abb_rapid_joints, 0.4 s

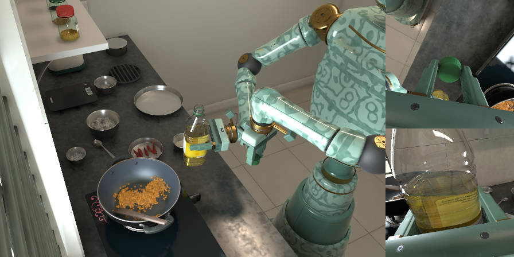R joints 45 32 -84 92 109 95 70, 568 -201 237, 97 -26 -1, -25 -96 13, 70. L joints 85 11 -86 82 -133 112 141, 465 14 304, -1 0 -100, 95 30 -1, 35. Torso joints 499. Camera 1022 610 1107, -37 -65 -66, -89 45 5
T_ROB_R: MoveAbsJ [45.5,31.6,-83.8,91.8,108.5,94.8,70.5], vmax, fine, tool0;
T_ROB_R: g_MoveTo 69.9;
T_ROB_L: MoveAbsJ [85.1,11.5,-85.8,81.9,-133.2,112.5,141.0], vmax, fine, tool0;
T_ROB_L: g_MoveTo 35.4;
Set_torso [499.2];

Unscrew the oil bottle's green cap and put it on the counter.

T_ROB_R: MoveAbsJ [53.1,32.3,-82.7,85.0,117.7,92.8,55.3], vmax, fine, tool0;
T_ROB_R: g_MoveTo 65.5;
T_ROB_L: MoveAbsJ [74.4,12.4,-88.7,78.5,-137.3,101.6,139.2], vmax, fine, tool0;
T_ROB_L: g_MoveTo 28.9;
Set_torso [500.0];
